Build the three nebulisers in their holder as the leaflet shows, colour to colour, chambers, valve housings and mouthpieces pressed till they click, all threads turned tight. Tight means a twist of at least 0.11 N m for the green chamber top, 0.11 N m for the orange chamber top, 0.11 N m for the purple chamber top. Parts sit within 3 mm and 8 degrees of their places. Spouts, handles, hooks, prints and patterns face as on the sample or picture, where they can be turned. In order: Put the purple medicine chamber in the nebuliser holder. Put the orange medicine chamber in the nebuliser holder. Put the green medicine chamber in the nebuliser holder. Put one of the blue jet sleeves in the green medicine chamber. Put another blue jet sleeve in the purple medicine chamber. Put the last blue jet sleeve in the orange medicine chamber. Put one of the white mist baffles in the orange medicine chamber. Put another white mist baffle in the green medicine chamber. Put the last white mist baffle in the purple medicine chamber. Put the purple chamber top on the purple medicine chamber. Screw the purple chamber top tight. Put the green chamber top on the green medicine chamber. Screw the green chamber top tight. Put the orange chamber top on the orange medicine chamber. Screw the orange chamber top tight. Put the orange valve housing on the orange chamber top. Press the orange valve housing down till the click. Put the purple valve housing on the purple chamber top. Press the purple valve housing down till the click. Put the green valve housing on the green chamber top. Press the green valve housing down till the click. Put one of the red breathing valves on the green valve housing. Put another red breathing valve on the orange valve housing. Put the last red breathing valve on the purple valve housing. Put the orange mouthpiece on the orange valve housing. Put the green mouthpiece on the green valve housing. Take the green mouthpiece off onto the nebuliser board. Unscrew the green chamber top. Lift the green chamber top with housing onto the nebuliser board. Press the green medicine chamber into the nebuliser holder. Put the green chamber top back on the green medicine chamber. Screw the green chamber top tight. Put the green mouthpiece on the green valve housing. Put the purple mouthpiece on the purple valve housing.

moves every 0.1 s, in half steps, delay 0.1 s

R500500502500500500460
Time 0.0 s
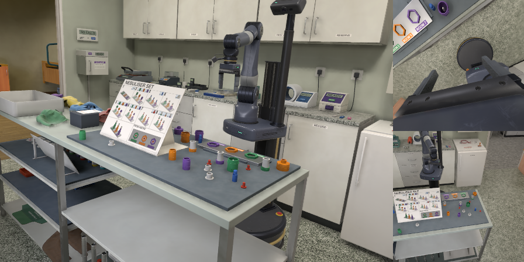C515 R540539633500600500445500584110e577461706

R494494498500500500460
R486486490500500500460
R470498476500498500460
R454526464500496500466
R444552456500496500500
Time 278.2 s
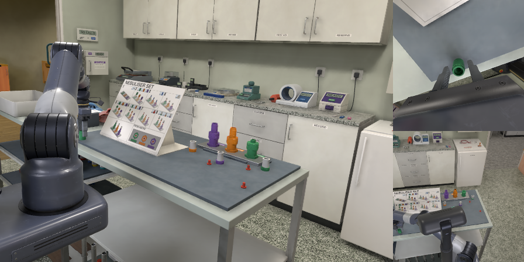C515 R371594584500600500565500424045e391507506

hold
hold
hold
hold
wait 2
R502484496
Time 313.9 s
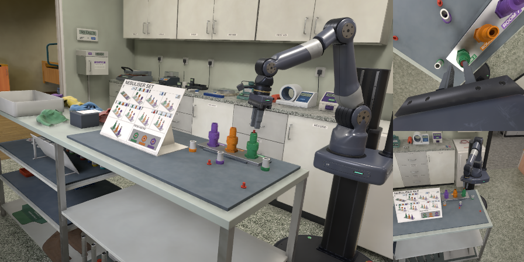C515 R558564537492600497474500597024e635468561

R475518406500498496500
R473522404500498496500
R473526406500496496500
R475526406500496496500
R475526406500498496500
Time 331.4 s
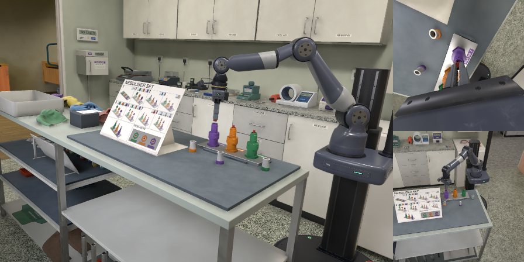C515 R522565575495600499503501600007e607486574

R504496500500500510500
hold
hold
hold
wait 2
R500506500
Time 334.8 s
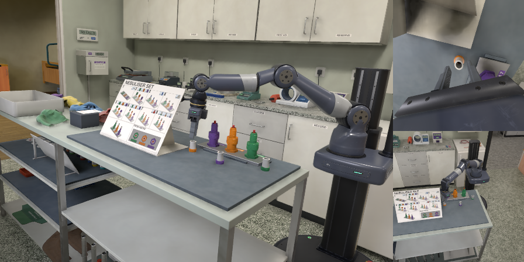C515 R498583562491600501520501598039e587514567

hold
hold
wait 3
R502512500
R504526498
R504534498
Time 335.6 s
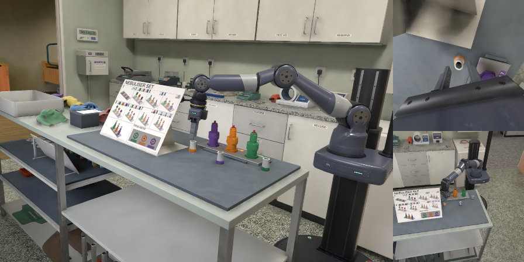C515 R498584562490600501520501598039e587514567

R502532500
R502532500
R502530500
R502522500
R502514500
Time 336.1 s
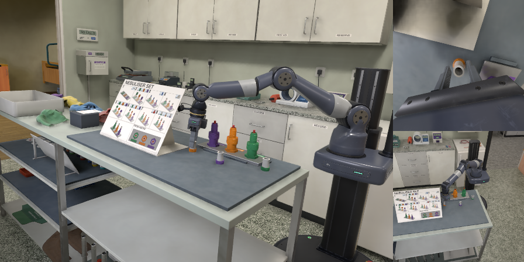C515 R498593561490600501520501598039e586517566

hold
hold
R502498502500500502472
hold
hold
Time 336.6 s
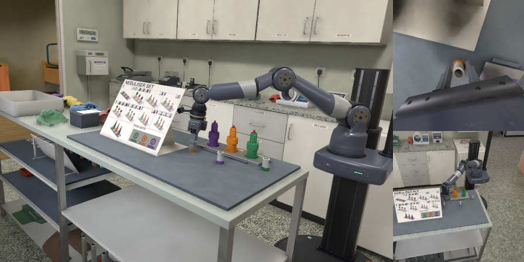C515 R498595561490599501520501598031e586517566

hold
hold
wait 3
R502480500
R506462500
R520440498
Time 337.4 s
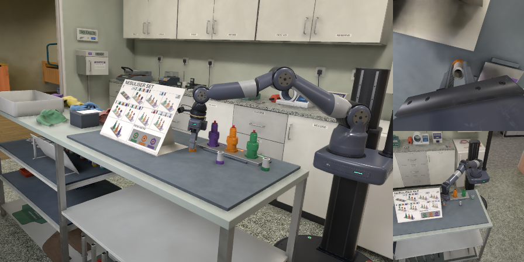C515 R498595562490599501520501598023e586516567

R538430498
R558426496500496500500
R574432496500494498500
R582438496500494498500
R584440495500494500500
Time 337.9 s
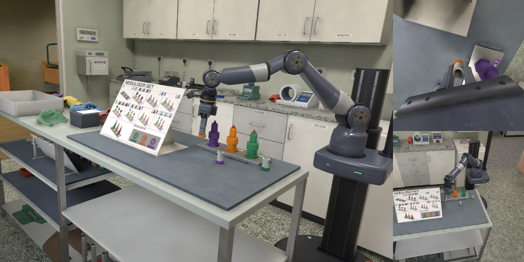C515 R507579561489599501518501598023e597497566

R586444495500494500500
R588448495
R582460496500496498500
R576472496
R552494496
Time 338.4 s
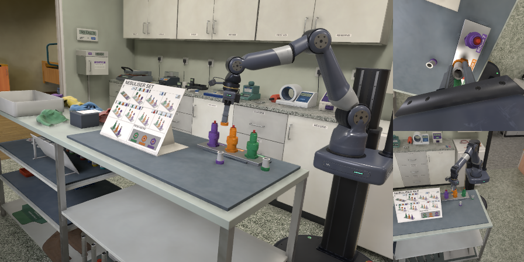C515 R532563560489599501513501599023e618477567

R530510498
R512512500
hold
hold
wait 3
R500500502
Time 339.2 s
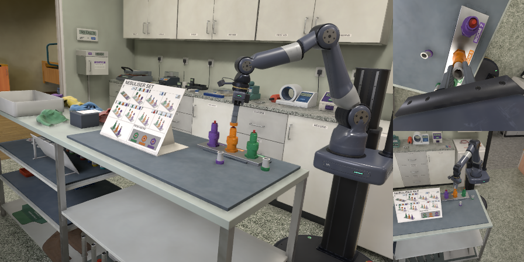C515 R540564559490599501513501599023e623474567

hold
hold
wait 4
R502506500500500502507
R502514500500504502500
R502510500500514500500
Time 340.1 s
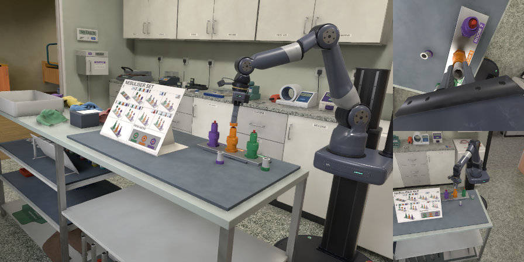C515 R539564559490599501513501599023e623474567

R500504502500524500500
R500502502500528500507
R502502500500528500500
R502502500500528500500
R502502502500528500500
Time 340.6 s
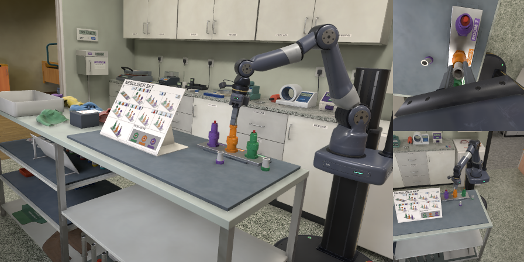C515 R539566559490599503533501594023e622474566

R502502502500530500500
R502502500500530500500
R502504500500530500500
R502504500500528500500
R502504502500516500500
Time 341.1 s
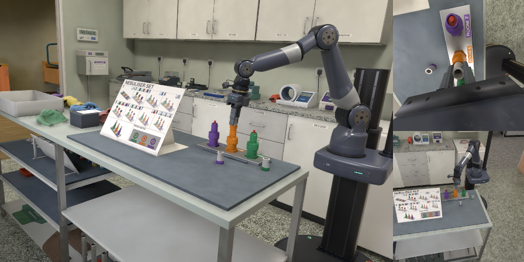C515 R540566559491599505555501584023e622475566

hold
R500504500
hold
hold
R502516500
R502526500498500498500
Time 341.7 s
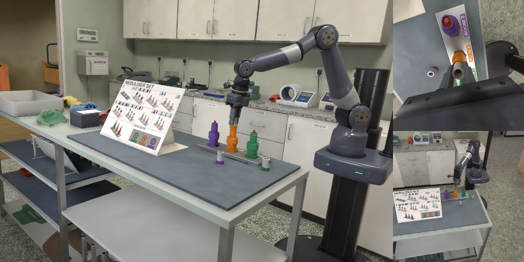C515 R540566559491599506563501578023e621475566

R502534500
R502538500
hold
R502532500500498498507
hold
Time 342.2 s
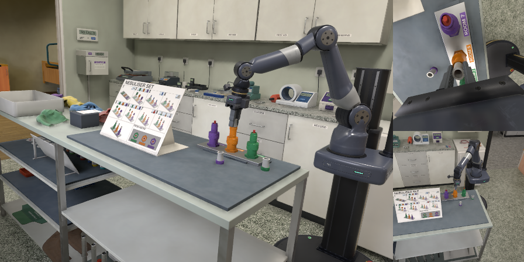C515 R540568559491599506563501577024e620475566

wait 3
R502532500500500498509
R502530502
R502522502
R500512502
R500506502
R500500502
R502496500
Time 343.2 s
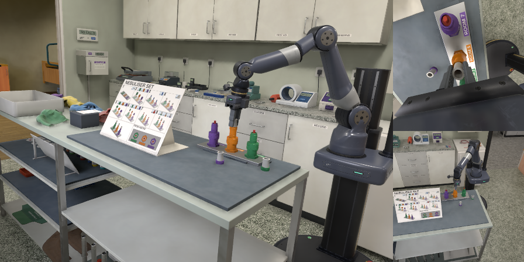C515 R540568559492600505563501577024e620475566

R500492500
R500488500
R500486502500500502509
hold
hold
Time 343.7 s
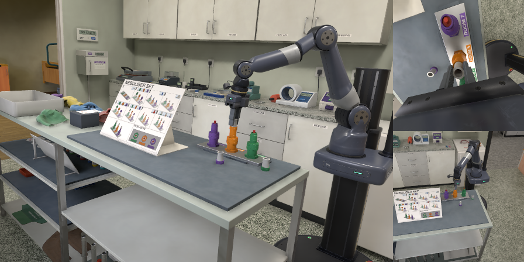C515 R540567560492600506563501577024e621475566

hold
R502496500
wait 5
R502498500500500500510
hold
hold
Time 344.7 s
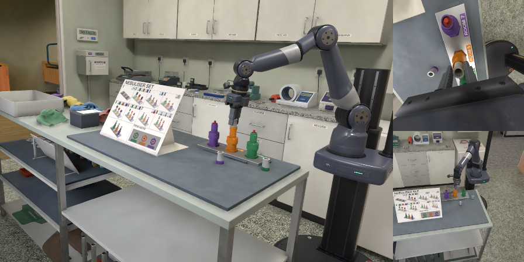C515 R540566559492599506563501577033e621475566

hold
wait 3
R502482500
R502462500
R506452494
R512454484500498500505
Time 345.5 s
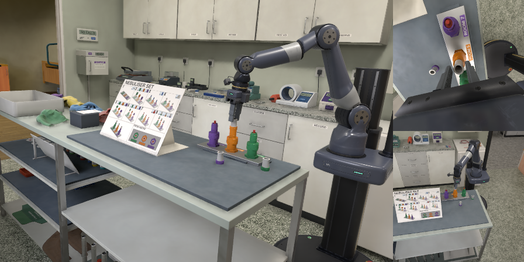C515 R540561559492599506563501577034e623474566

R528468458500494500500
R544490434498490498500
R554508418498484496500
R559520412496480494500
R561530410496478494500
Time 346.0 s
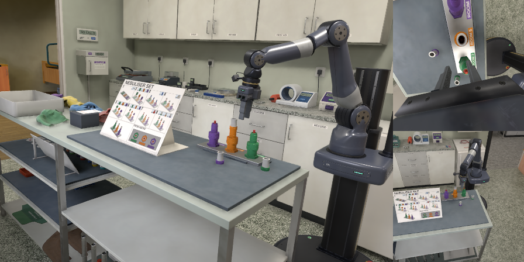C515 R550558544493600504556501583039e630470562

R557538414496478494500
R555546416496478494500
R552556424496478494500
R542570440498482494500
R530578458498486494500
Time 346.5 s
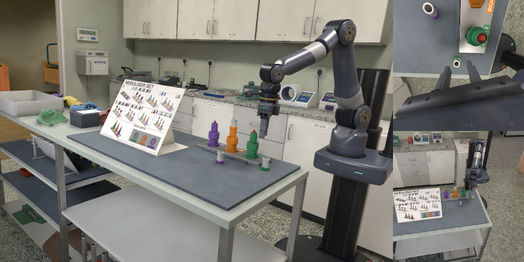C515 R563568523497600500539501592039e632470554

R516566478
R508544492498496500500
R502522500
R502506502500500500500
R500498502
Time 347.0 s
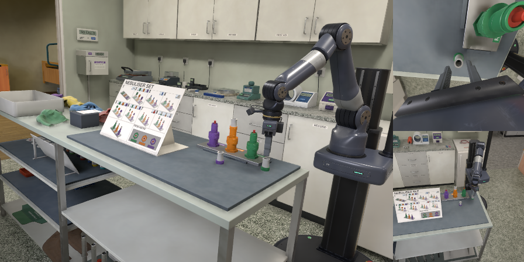C515 R568583517500600500533501595039e627474549

hold
hold
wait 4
R502512500
R502526500
R502536502
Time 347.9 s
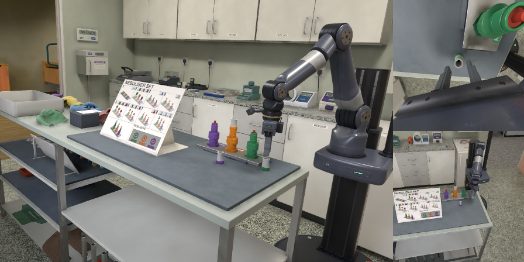C515 R568584517500600500533500594039e627475549

R500536502
R500534502
R500530500
R502522502
R502514502
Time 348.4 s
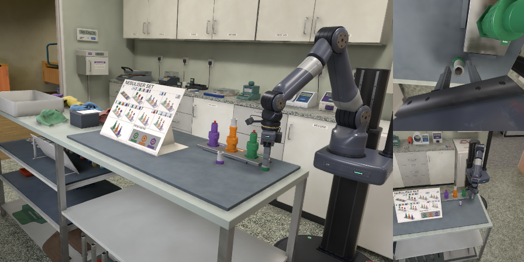C515 R567594517500600500533500594039e622478547

hold
R500500500
R500498500500500500472
hold
hold
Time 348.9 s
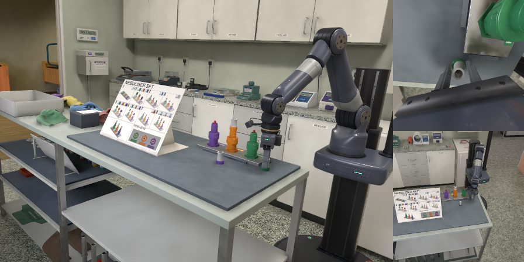C515 R568596517500600500533500594034e621479546

hold
hold
hold
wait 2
R502482502
R502460502500498500500
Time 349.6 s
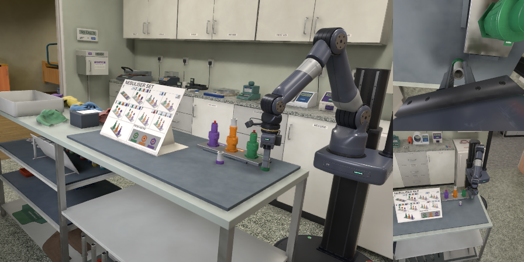C515 R568595517500600500533500594023e621479546

R500434504500492500500
R498416506500486500500
R498410510500476500500
R496412516500468500500
R492420528500464500500
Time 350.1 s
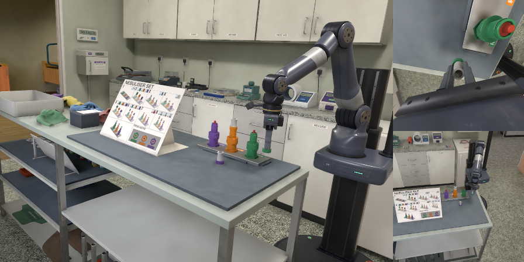C515 R567578518500600500522500597023e630473551

R488430538500464500500
R482444552500466500500
R478462564500466500500
R474482576502470500500
R472498578502476500500
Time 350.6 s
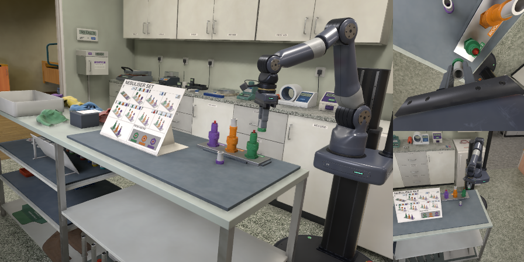C515 R563560532499600499486501599023e635468558

R480516556500486500500
R490522530500494500500
R498516512
hold
hold
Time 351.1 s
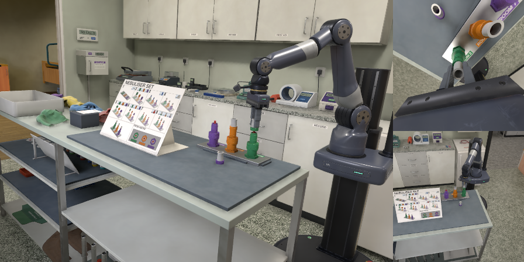C515 R559564543500600500477500597023e633469562

R500500500
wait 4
R502506502500500500507
R502514502500504500500
R500512502500514500500
R500504500500524500500
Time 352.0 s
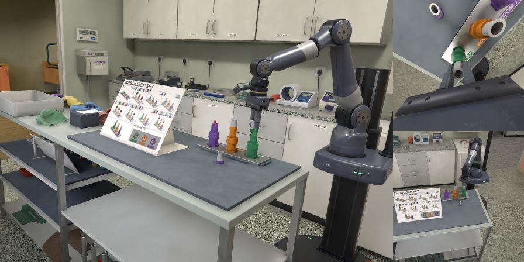C515 R559566543500600500480500598023e632469562

R500500500500528500507
R502500500500528500500
R502502502500530500500
R502502502500530500500
R500502500500528500500
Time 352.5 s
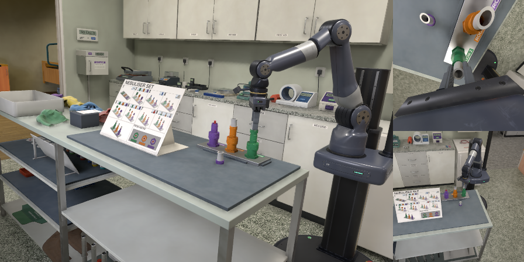C515 R559566543500600500506500600023e632470562

R500504500500528500500
R500504500500530500500
R502504502500528500500
R502504502500516500500
hold
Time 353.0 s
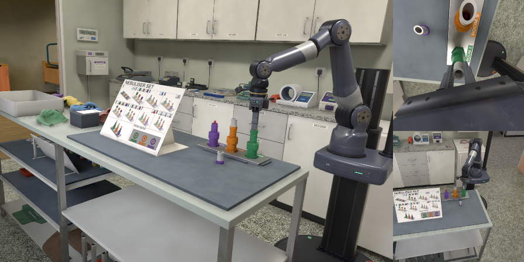C515 R559567543500600500531500595023e631470562

R500504500
R500504500500500500500
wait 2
R502516500
R502526500
R502534502500500500507
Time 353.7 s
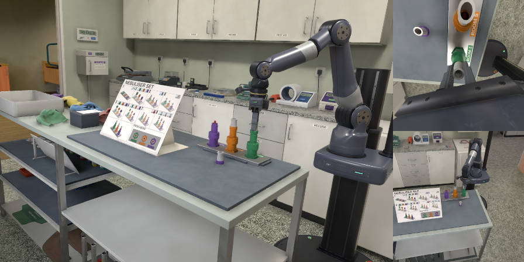C515 R559567543499600500532501595024e631470562

R502536502
R500534502
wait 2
R500532502500498498509
hold
R502522502
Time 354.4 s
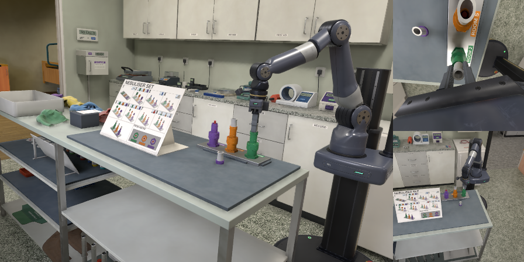C515 R559569543499600499532501595024e630470562

R502512502
R502506502
R500500502
R500496502
R502492500
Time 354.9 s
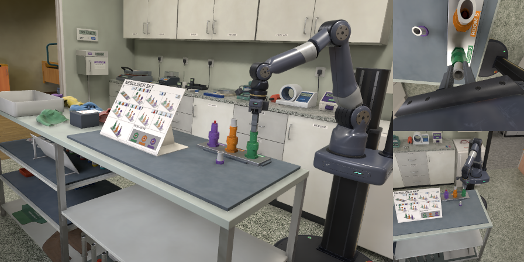C515 R559568543500600499532501595024e631470562

R502490500502500500500
R500492500
R500494502
R500496502
hold
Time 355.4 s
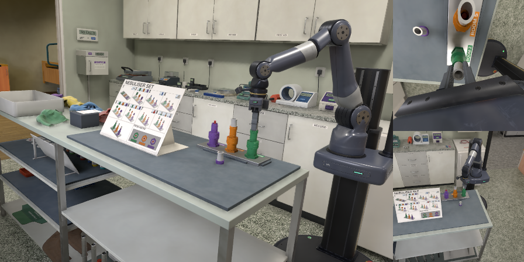C515 R559567543500600500532500595024e631470562

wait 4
R502504500
R502508500
hold
hold
hold
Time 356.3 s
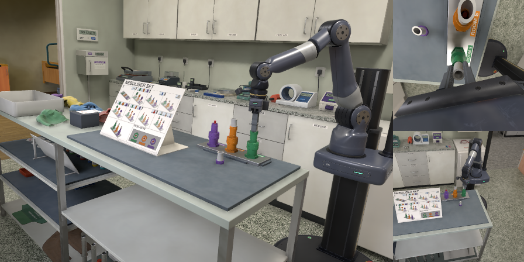C515 R559568543500600500532500595024e631470562

R500500502500500500510
hold
hold
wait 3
R502498500500500500508
R502496500
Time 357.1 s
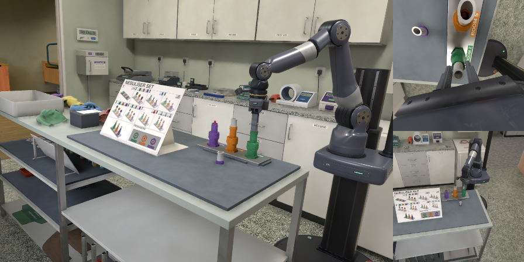C515 R559568543500600500532500595034e631470562

hold
hold
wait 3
R502506500
R502512500
R500514500
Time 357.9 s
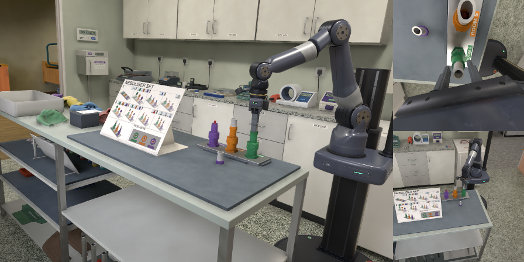C515 R559568543500600500532500595042e631470562

R500512500
R502508502
hold
hold
hold
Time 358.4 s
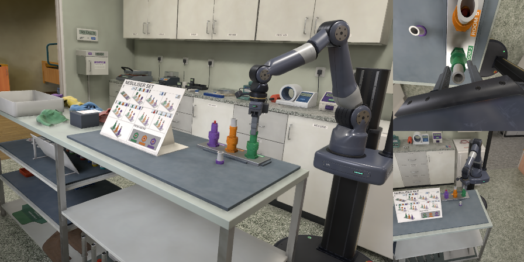C515 R559571543500600500532500595042e630471561

R500500500500460500500
R500500500500420500500
R500500500498404500500
R502498500498402500500
R502498500500404500500
